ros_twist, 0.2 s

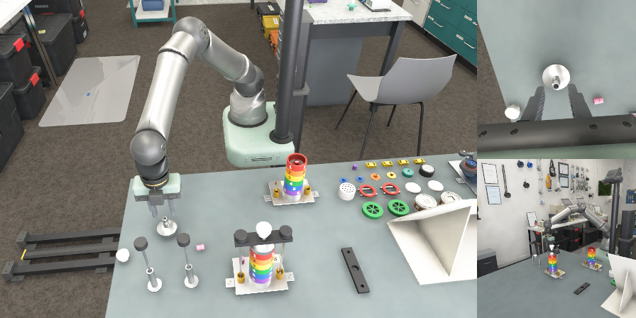R 332 535 84, 0 0 -100, -100 0 0, 36. Camera 188 1133 789, -7 -74 -66, -100 10 0

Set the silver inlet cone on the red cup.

twist: {linear: {x: 0.001, y: -0.001, z: -0.099}, angular: {x: 0.00, y: 0.00, z: 0.00}}
gripper: {position: 0.036}
